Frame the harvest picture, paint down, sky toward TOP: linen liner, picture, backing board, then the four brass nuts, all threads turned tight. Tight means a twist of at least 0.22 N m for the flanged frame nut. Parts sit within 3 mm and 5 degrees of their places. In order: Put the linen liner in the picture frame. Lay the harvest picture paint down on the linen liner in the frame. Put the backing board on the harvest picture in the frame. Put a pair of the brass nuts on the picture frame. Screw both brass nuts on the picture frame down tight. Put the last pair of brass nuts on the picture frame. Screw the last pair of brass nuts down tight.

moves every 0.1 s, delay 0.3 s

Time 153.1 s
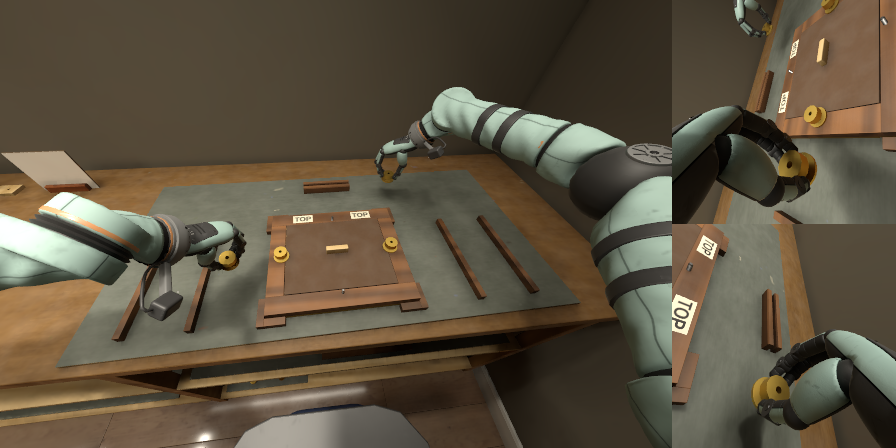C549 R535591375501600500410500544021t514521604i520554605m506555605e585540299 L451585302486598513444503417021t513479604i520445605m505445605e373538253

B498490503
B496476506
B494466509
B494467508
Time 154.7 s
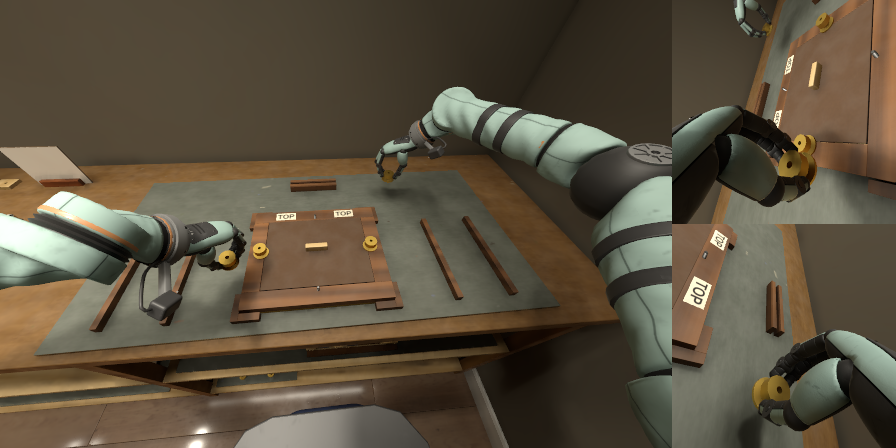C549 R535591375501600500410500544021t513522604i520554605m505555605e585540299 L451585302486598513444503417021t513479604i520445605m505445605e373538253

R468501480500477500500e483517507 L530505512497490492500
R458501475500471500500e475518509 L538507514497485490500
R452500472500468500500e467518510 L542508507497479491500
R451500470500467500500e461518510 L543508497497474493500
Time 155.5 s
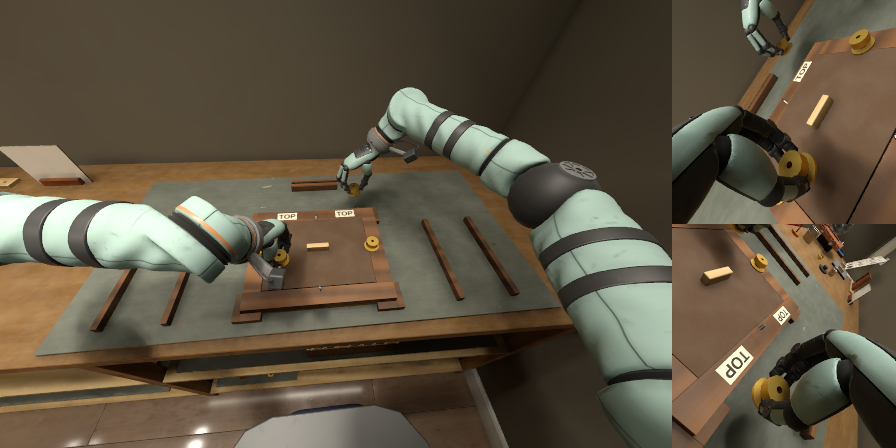C549 R506592357501600501403501476020t513522604i520554605m505555605e567550304 L477591305501600503487503401021t513479604i520445605m505445605e399542281

R469500480500479500500e452504496 L521501486499481499500
R480500486500486500500e466500495 L513500490499487499500
R490499492 L507499495500493500500
hold
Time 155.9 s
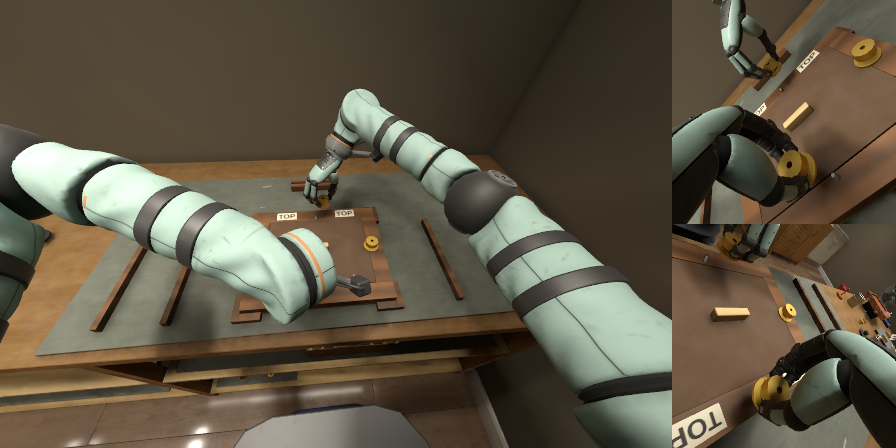C549 R488593348500600500420500439020t513522604i520554605m505555605e546553304 L489593298500600501523501403021t513479604i520445605m505445605e424530290

R501498498500500500500
L500498499
hold
hold
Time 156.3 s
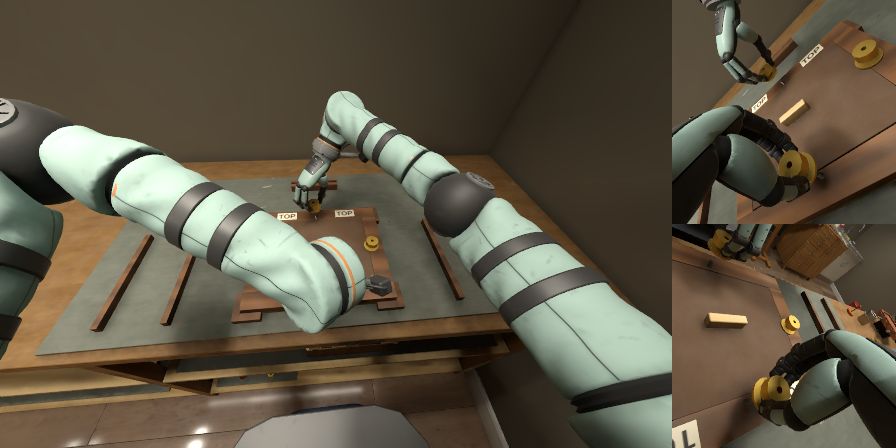C549 R486593346500600500424500435020t513522604i520554605m505555605e542553303 L491593297500600501529501404021t513479604i520445605m505445605e429528291

hold
hold
R502498497 L501499499
hold
hold
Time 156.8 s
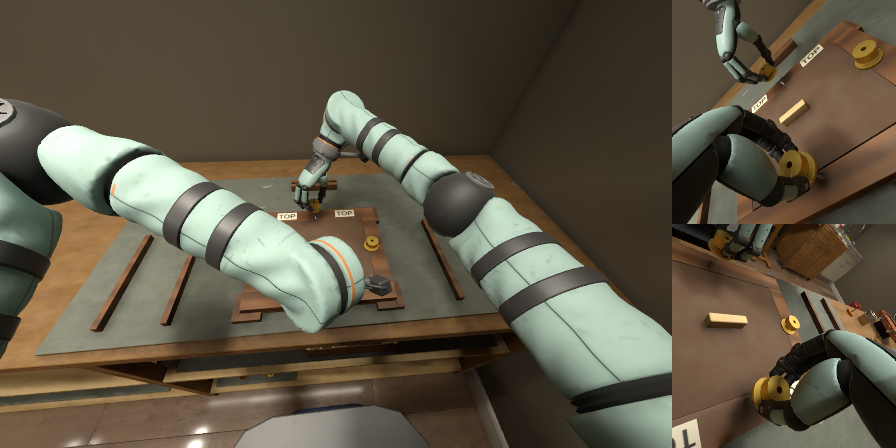C549 R486593346500600500424500435020t513522604i520554605m505555605e542553303 L491593297500600501528501404021t513479604i520445605m505445605e429528290

hold
R501502498 L501502498
R501506498 L501505498
R501508497 L501508499
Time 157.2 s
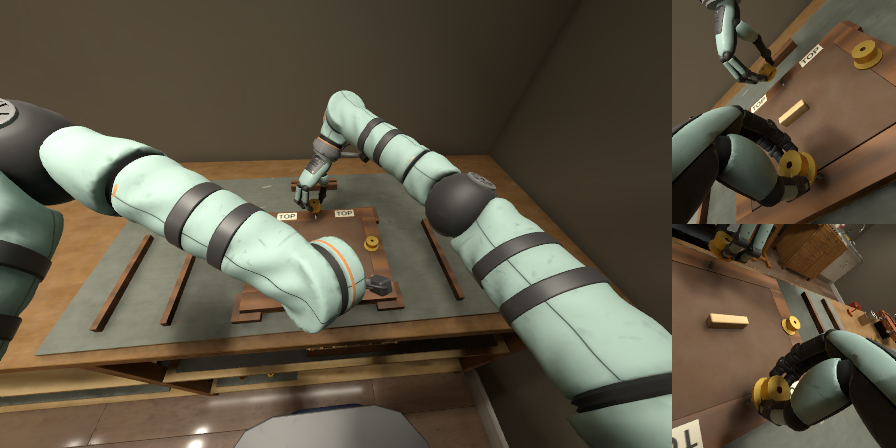C549 R486593346500600500424500435020t513522604i520554605m505555605e543553304 L491593297500600501528501404021t513479604i520445605m505445605e429528291

R501509497 L501509499
R501507498 L501507499
R501503498 L500503499
R501501498 L500501498
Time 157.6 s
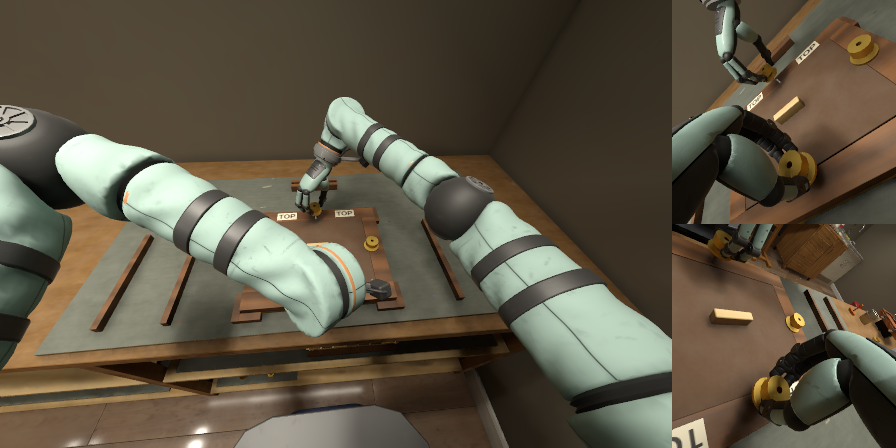C549 R486597346500600500424500435020t513522604i520554605m505555605e543556303 L491597297500600501529501404021t513479604i520445605m505445605e430531291

L501500498
R500499498t500512497i498494498 L500499499
hold
R500499497 L499499499
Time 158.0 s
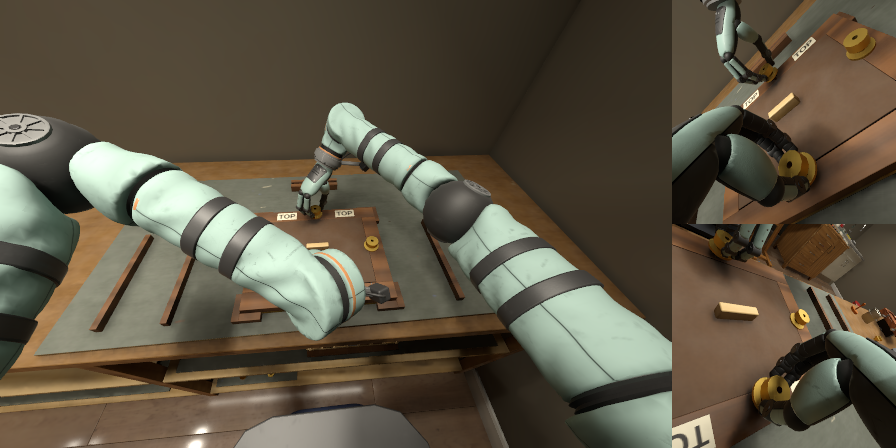C549 R487598346500600500424500435020t513522604i520554605m505555605e543556303 L491598297500600501528501404021t513479604i520445605m505445605e430532292

R500499496 L500500498
R500500497 L500500498
R501500498 L500500499
R501500498
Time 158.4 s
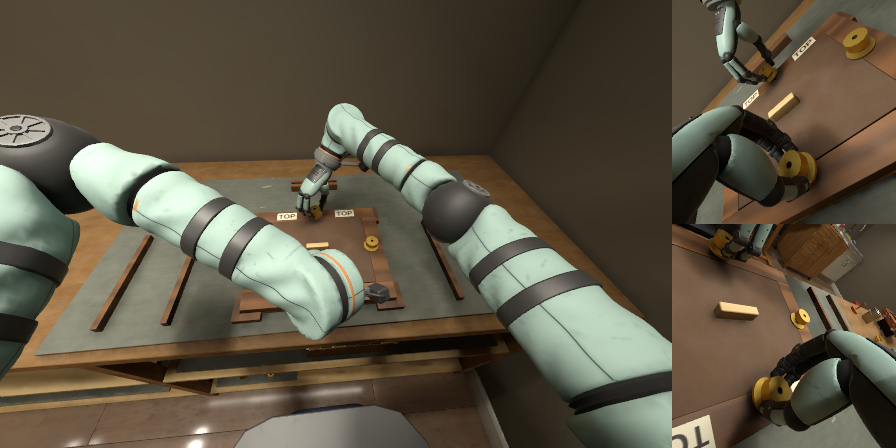C549 R486599346500600500424500435021t512521604i519554605m505555605e543557303 L491599297500600501528501404021t513479604i520445605m505445605e430532292

R500499498 L500499499
hold
hold
R500500498 L500501499
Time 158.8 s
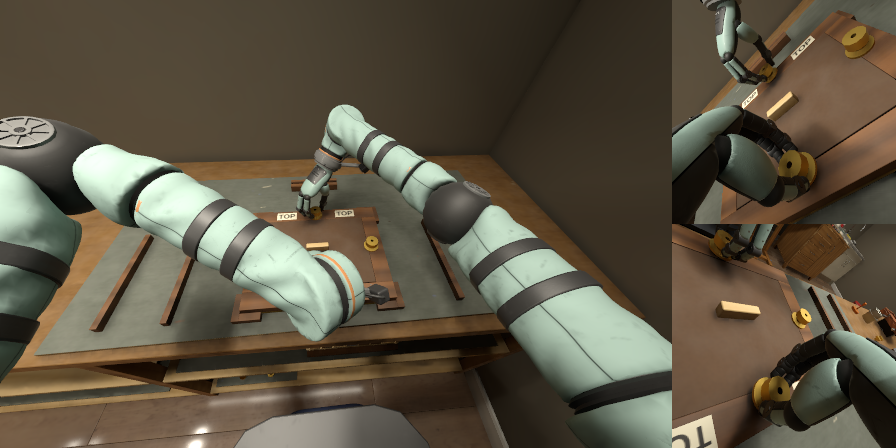C549 R487599346500600500424500435021t512521604i519554605m505555605e543557303 L491599297500600501528501404021t513479604i520445605m505445605e430532292

R501502498 L501502499e499502501
R501501498500501500500 L501501499e501500500
R500499498500502500500 L500499499
R500499499501503500500
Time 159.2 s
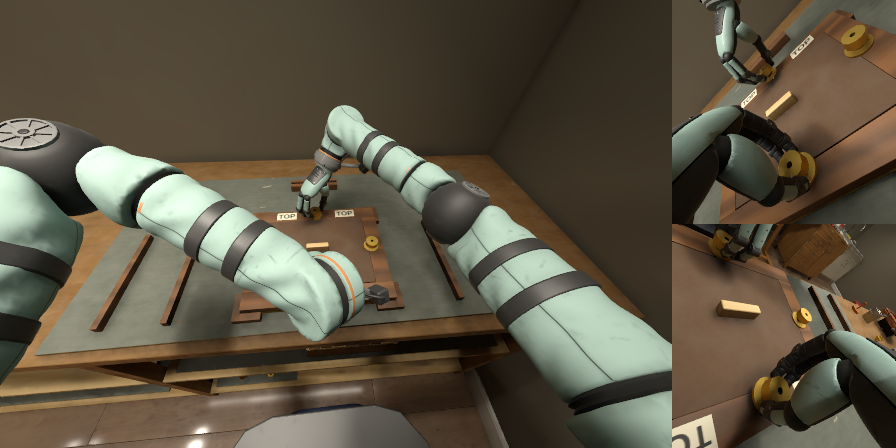C549 R487600346500600500424500435021t512521604i519554605m505555605e543557303 L491600297500600501528501404021t513479604i520445605m505445605e431533292

R500499499500505500500
R500498498500509500500
R500498499500515500500
R500498499500530500500
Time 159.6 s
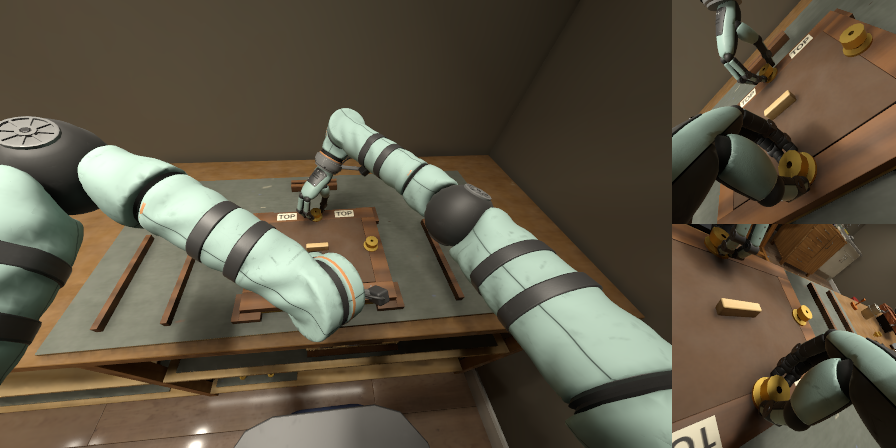C548 R487601346500600501422500438021t512521604i519555605m505555605e544558304 L491601297500600501529501404021t513479604i520445605m505445605e431532292

R500499499500544500500
R501499499500551500500
R501499499500553501500
R500499500501552501500
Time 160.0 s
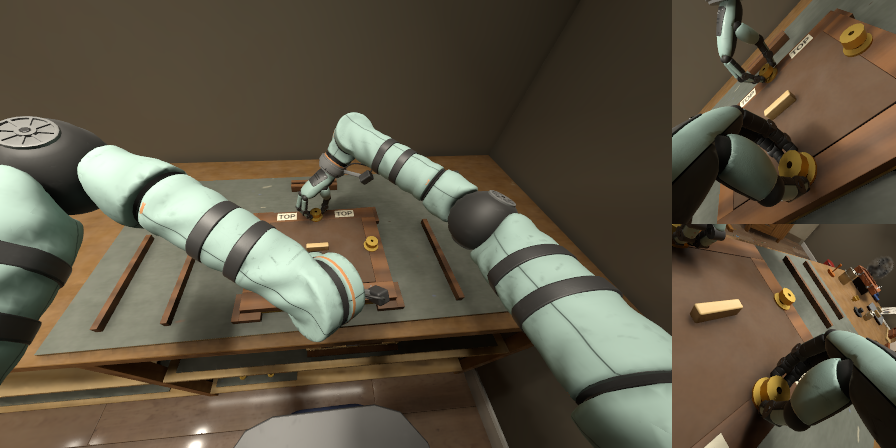C549 R487601346501600500403501477021t512521604i519554605m505555605e560562304 L491600297500600501528501404021t513479604i520445605m505445605e431532292

R500499499501552501500
R501498499500552501500
R501499499500552501500
R501499499500553500500
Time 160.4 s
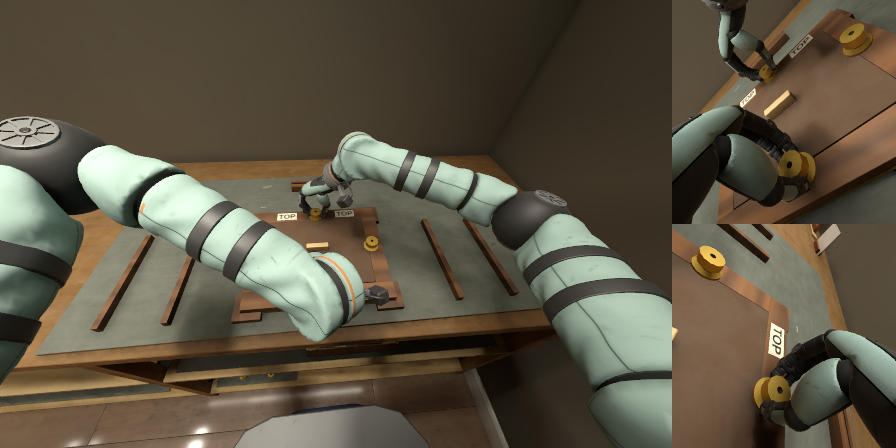C548 R487601346501600500410501544021t511522604i519555605m505555605e571560303 L491601297500600501528501404021t513479604i520445605m505445605e431532292

R501498499500553500500
R501498499500553499500
R501499499500553499500e455484503
R501499498501552499500
